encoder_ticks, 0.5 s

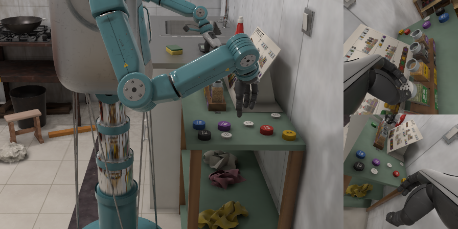R joints 17 34 4 103 65 -95 -47, 421 -310 212, 0 0 -100, 50 86 0, 54, tips 15 12 124, 21 81 126, 4 81 125. L joints 24 71 -45 92 101 -43 -51, 407 384 134, 0 0 -100, -64 77 0, 19, tips 15 -30 124, 21 -63 125, 4 -64 125. Torso joints 479. Base. Camera 188 -1385 680, 2 91 -41, 100 -2 1
2246,2430,2092,3215,2792,972,1516,54,15,12,124,21,81,126,4,81,125,2326,2854,1541,3090,3195,1559,1463,19,15,-30,124,21,-63,125,4,-64,125,479,0,0,2048

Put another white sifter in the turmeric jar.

2247,2430,2091,3215,2792,972,1517,54,15,13,124,21,81,126,4,81,125,2409,2883,1535,3245,2881,1547,2034,56,15,-11,124,21,-82,125,4,-83,125,479,0,0,2048
